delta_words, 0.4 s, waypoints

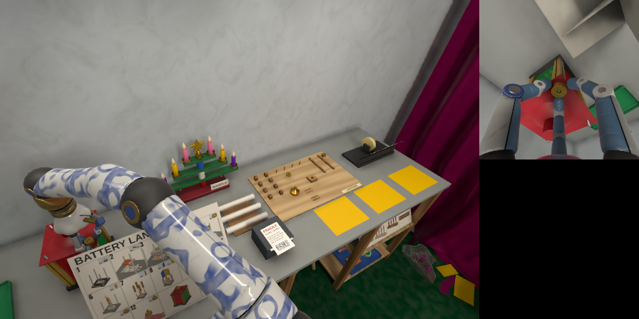R -463 657 392, 1 100 -1, -64 0 -76, 29, tips 0 -23 147, 20 12 147, -19 11 146. Base. Camera 858, 0 65 76, 100 0 0

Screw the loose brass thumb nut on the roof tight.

R near 1 ccw 54 open 1t500500500i500500500m501500500 B500500500
